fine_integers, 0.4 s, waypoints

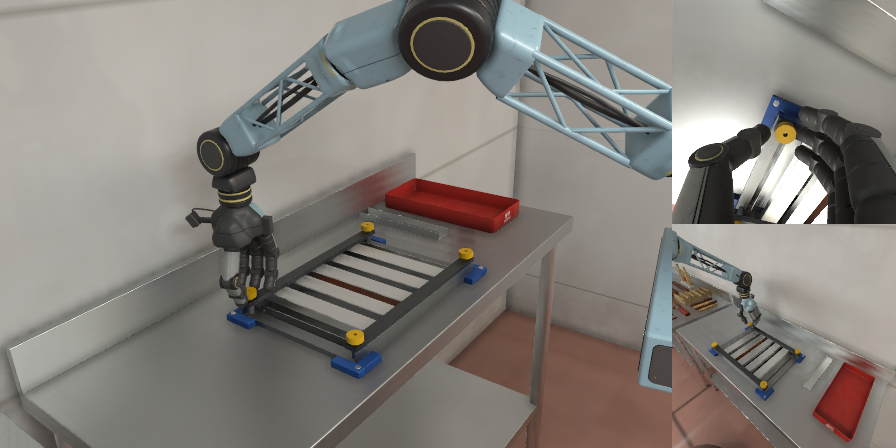R 856 135 69, 0 -3 -100, 18 -98 3, 36, tips 0 -30 176, 30 28 178, 0 29 178, -30 27 178. Camera 169 1003 665, 45 -80 -40, -88 -47 -5
85575,13510,6886,31003,2770,-1,3567,0,-3040,17591,3034,2782,17804,0,2857,17809,-3034,2747,17786

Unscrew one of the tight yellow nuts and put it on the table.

85747,13565,6901,29818,-8849,-204,3582,0,-3054,17586,3034,2833,17798,0,2828,17805,-3034,2770,17794
